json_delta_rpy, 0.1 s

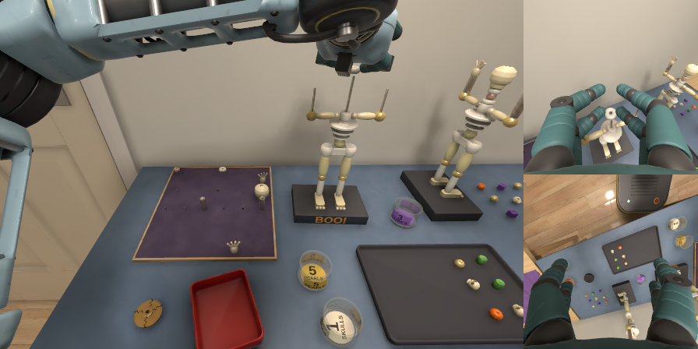R 381 -281 298, 0 0 -100, 0 100 0, 112, tips 19 -66 131, 19 66 131, -19 66 131, -19 -66 131. L 566 33 319, 91 -8 -41, -9 -100 0, 14, tips 19 15 131, 19 -15 131, -19 -15 131, -19 15 131. Base. Head 20 37. Camera 134 29 403, 75 27 -61, 34 -94 0

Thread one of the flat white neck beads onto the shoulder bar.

{"left": {"position": {"x": 1.2, "y": -0.7, "z": -0.6}, "grip": 0.13}}
